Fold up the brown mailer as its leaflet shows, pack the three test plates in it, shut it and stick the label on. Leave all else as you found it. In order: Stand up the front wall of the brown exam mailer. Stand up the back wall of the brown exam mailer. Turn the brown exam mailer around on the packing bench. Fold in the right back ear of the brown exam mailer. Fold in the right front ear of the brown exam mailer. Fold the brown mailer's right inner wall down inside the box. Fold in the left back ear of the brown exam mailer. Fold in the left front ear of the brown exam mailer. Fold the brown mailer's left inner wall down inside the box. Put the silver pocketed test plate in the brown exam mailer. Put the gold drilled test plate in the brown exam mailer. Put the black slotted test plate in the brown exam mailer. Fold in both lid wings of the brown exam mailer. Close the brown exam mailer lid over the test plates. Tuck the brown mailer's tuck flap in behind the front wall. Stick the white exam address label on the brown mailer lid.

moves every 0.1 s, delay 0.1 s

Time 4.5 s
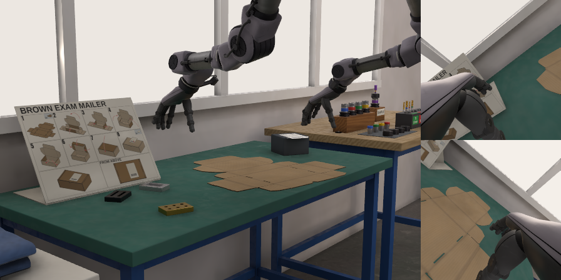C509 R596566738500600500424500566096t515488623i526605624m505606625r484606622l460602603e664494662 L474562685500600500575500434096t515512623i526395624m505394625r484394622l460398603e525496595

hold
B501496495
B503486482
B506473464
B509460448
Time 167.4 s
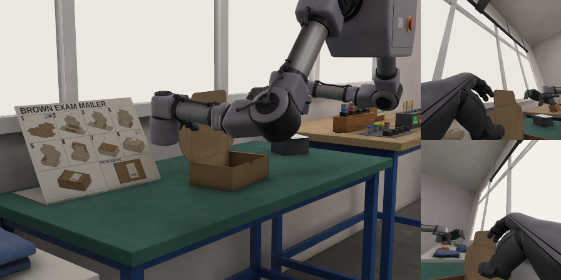C509 R540547726442533425442419510051t515514625i523580626m505580625r486580622l465581609e648542722 L488546648543531585537580452058t515490624i524417626m505417625r486417622l464417610e537541551

R466494497492503501500 L494496534
R486498498 L497499513501499499500
R500501499
hold
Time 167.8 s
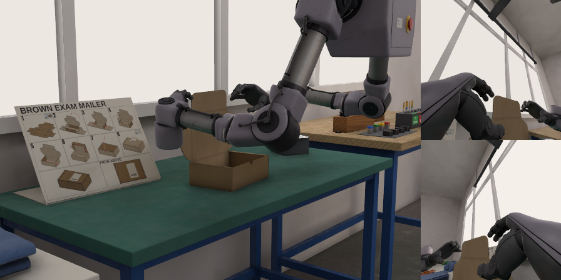C509 R529545725439524424443421521057t515511625i524583626m505583625r486583622l464583609e640545719 L486545660544524587542580457058t515490624i524417626m505417625r486417622l464417610e538546561

R497500501500500499500 L497500502499500500500
R484500504497499496500 L490500512497500496500
R471501505494499492500 L484501524495501491500
R465502500494498492500 L487502531495501491500
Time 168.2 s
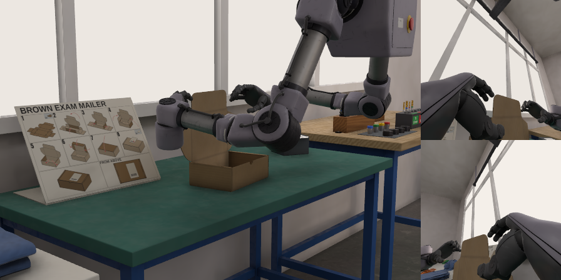C509 R525545726441524423439424523057t515511625i524583626m505583625r486583622l464583609e634546718 L484545663545524586546576454058t515490624i524417626m505417625r486417622l464417610e536547567

R468502491496498495500 L496502533496501494500
R474503479499498498500 L509504531498502498500
R480504474502498502500 L516504528501502502500
R488503480506497508500 L513503518505503509500
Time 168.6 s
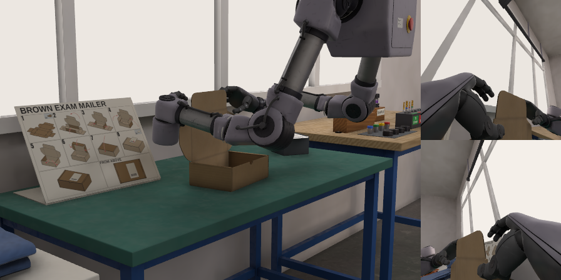C509 R513546721445524420434428524057t515511625i524583626m505583625r486583622l464583609e621549711 L484547676550524583549571450058t515490624i524417626m505417625r486417622l464417610e538550580

R497502492510496513500 L506502507508504514500
R500502498511496515500 L502502501510505517500
R501502499511495516500 L501502500510505517500
R502501498511495516500 L503502498510505517500
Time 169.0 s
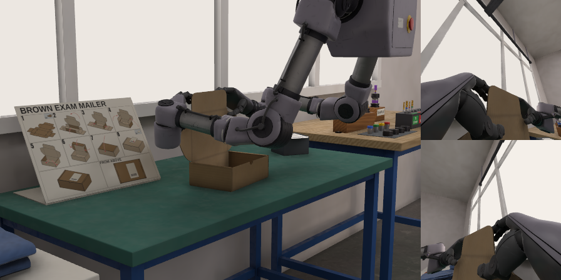C509 R511547717444524420448415511057t515511625i524583626m505583625r486583622l464583609e615548712 L487547680550524583531585457058t515490624i524417626m505417625r486417622l464417610e534548585

R504501497512495516500 L504501497510505517500
R506501496512495516500 L506500496510505517500
R507500496511495516500r500499500 L507500496510505517500t500499500i500501500m500501500r500501500
R506501496511495516500t499501500i500499500m500499500 L507501496510505517500t500496500
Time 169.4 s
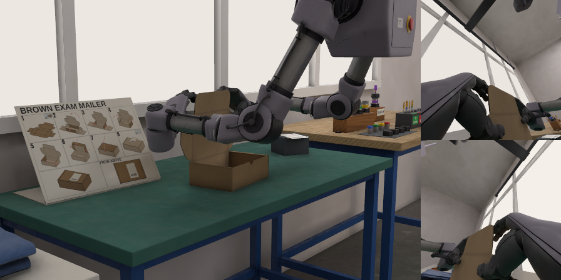C509 R513548715444524421470405492057t516511625i524583626m505583625r486583622l464583609e610546715 L489548678549524584506595469058t515490624i524417626m505417625r486417622l464417610e529546589

R505501496512495516500m500498500r500498500l500499500 L506502496510506517500t500491500i500504500m500502500l500501500
R505502496512494516500t498504500i500498500m500499500 L506503497510506517500t500484498i499508499m500504499r500501500
R505504496512494516500t499512498i500494499m500497499l500498500 L505503498510505517500t499480497i499512499m500505499l500502500
R504506496512494516500t499519497i499490499m500495499 L505505498510505517500i499512499m500505499r500501500
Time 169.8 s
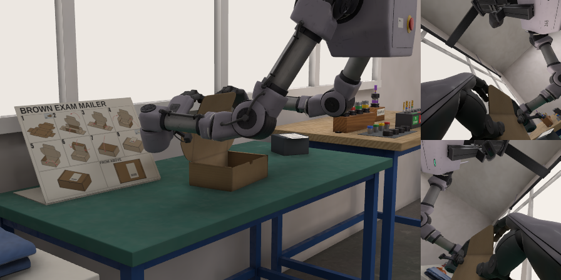C509 R516549714444524420493403476054t517513625i524583626m505582625r486581622l465582609e605543717 L492549677549524584480597484047t518480624i524418625m505420625r486418622l465418610e525544592

R504508496512494516500t499518497i499488499m500494499 L505509497510506517500t498496499i499508499m500502500
R504513497511495515500t498508499m500495500r501491500l502492500 L505513498509506517500t498501501i499507500m500504501r501510500l502509500
R503517497509496513500t498500500m500496500r501489500l502490500 L504518498508505514500t498505502r501511500l502510500
R502520498506497508500t498496501r501490500l502491500 L502521499505503509500t498505502i500505500
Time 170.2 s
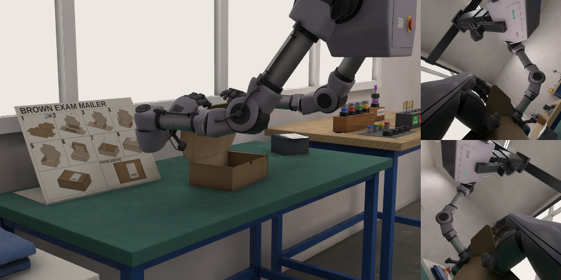C509 R517552712444523421517409461030t517531622i523577625m505575624r487576622l466576609e599540718 L494552676549524584457590499034t517472623i523422626m505425625r487424622l466424610e522541597

R500520499504498503500t499495501i500495499 L501520500502502505500t499505501i500504500m500499500
R499514500t499495501i500497500 L500513500t499504500m500499500
Rt500495501m500500501 Lt500504500i500502500
R501504499t499495500i500498500r500498499 Lr500502499
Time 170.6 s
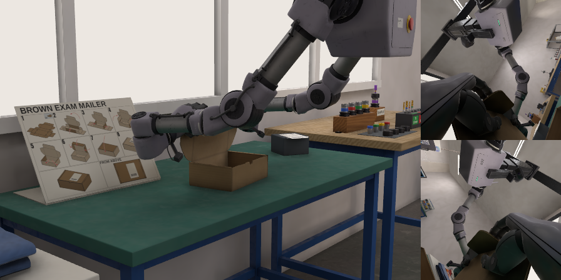C509 R517558712444523420523412458034t516526623i523576625m505575625r487573622l467570609e596538719 L494558676549523584452588504038t516477624i523423626m505424625r487426622l467429610e519539600

Rt499495501i500498500r500498499 Lt499503500i500501499r500502499
Rr500498499 Lr500501499
R501501500499500497500r500499500 L499501499498499498500m500501500
R505496505491503488500t499497500i500499500m500499500r500500499l500502500 L496495493493497487500t499503500i500501500r500501500l500498500
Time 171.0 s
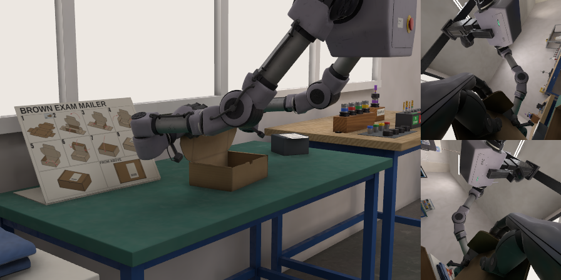C509 R517558712444524420523412458039t516522624i523576626m505576626r487574622l467570609e596538719 L494558676550524584452588504041t516479624i523423625m505423626r487424622l467429610e520539600

R510489512484506479500t499497500r500501500l499504500 L492488486487494476500r500501500l499496500
R514485519481508476500t500497500i500499500r500502500l499506500 L488484480485492472500r500499500l499495500
R515483526482509479500t499500500i500497500m500498500r500500501l499503500 L483483477488491475500t500499500i500499500m500502499r500501500l500498500
R513487537491509491500t500501500i500496500r500499500 L472486474495490488500t500496500i500502500r500504500l501503500
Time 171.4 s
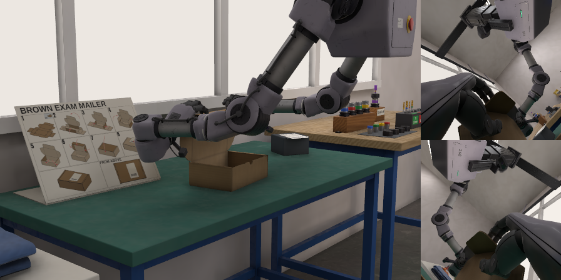C509 R521554718444523420494403477042t515519624i523576626m505575626r487575622l466575610e610543720 L490554669549522584481597485043t515481624i523423625m505424626r487425622l466425610e524543586

R513492546501510503500t500502500i500499500m500498500l500499500 L463492470502489503500t501489498i500505499m500503499r500502500l500502500
R516502549513513515500t500505499i500498499m500498499r500498500l500498500 L461503465508487518500t502480496i499511498m500505499
R520513545522514523500t500502500i500498500l500499500 L467513463512486529500t500501501i500501501m500502501r500501500l500501500
R517519530529510528500t500502500r500498500l500498500 L479518472514491538500t499507502i500498501m500499501r500501500
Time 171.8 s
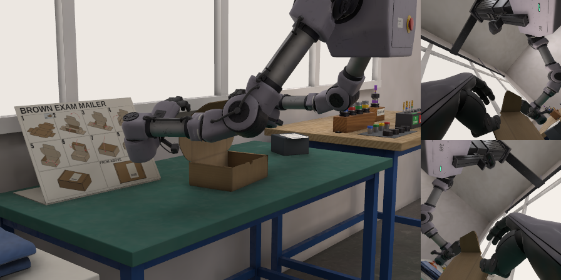C509 R527552737429522432499405470035t515522624i523573625m505573625r487573622l466574610e615537731 L475552656532522592473595487023t516467622i523430624m505429624r487427622l466427610e517538577

R508518514533504529500t501506499i500496500m500498500r500498500l500498500 L489517488513497543500t499504501i500500501m500500501r500502500
R498515503538498529500t501500500i500499500m500501500 L496515501512503546500t500503501i500502500r500501500
R493514494540494527500t500505499i500497499m500499500r500498500l500498500 L503515508510506547500r500501500l500501500
R492515489541492527500t499498501i500499500l500499500 L507515512509508548500i500501500m500502500
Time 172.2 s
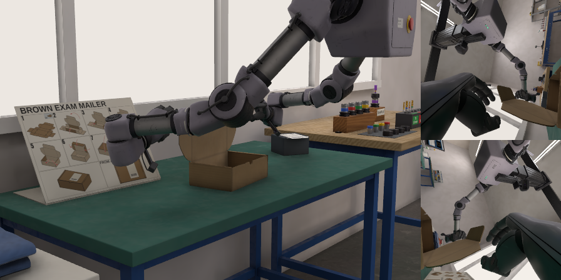C509 R529559743418518445533437430031t516525624i523570625m505572625r487571622l467572610e607532734 L471559652516518597423563501031t515475624i523429625m505429625r487429622l467428610e511533583

R492514490537493525500t499500500i500499500m500499500 L507513511508507544500
R495509494524495516500t500505499i500497500m500499500 L504509507505505529500m500501500
R498503497509498506500t500499500i500501500
hold
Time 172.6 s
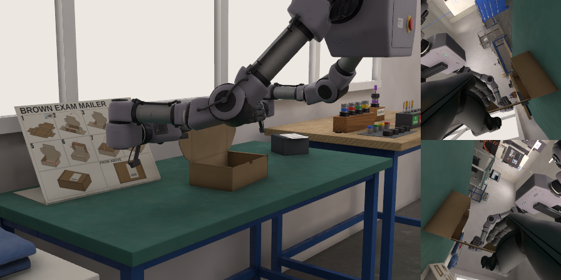C509 R527564739418517446552482416026t515528623i522568625m505571625r487570622l467571610e606534732 L473564656515517597402517512032t515477625i523430625m505430625r487429622l467428610e512535585

Rt500496501
L500500500500500500500
hold
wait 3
R496500494m500501500r500499500l500498500 L504500507t500498500i500502500m500501500r500502500l500502500
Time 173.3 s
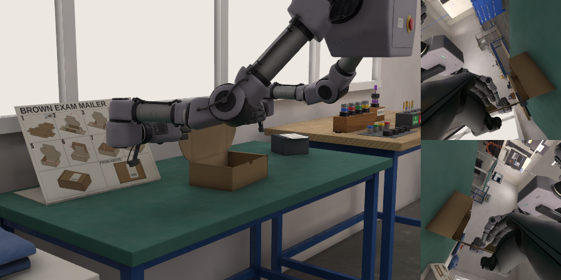C509 R527564739418517446552483416031t515524624i523570625m505570625r487570622l467571610e606534732 L473564656515517597402517512032t515477625i523430625m505430625r487429622l467429610e512535585

R492500488t500506499i500498500m500499500r500497500l501497500 L508500513t500497500m500502500l500501500
R490500485t500502500i500499500r500499500l500499500 L510500516t500496499m500501500r500503500l501503500
R490500486t500503500i500496500m500496500r500497500l501497500 L509500515500499500500t500491498i500504499m500503499r500503500l501503500
R489500486500499500500t501500500i500499500m500501500 L509500516t500498500i500503500m500503500
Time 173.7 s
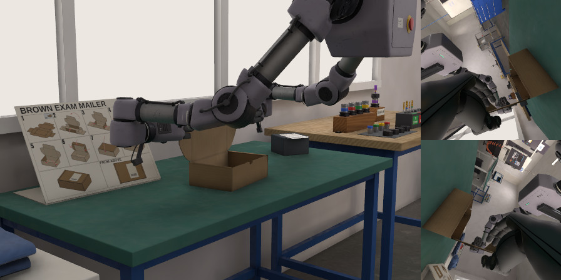C509 R524564735418517446552483416027t515527624i522569625m505569625r487568622l467569610e605536728 L476564661515517597402517512026t515473624i522432625m505432625r487432622l467431610e515537588

R489500487t501509498i500496499m500499500 L508500515t500495499i500503499m500502499
R493499492t500500501i500499500 L505499509t500503501i500499501m500500501
Rt499500500m500500501 L502500503i500499500
Rt500507498i500495499m500498500 Lm500500501
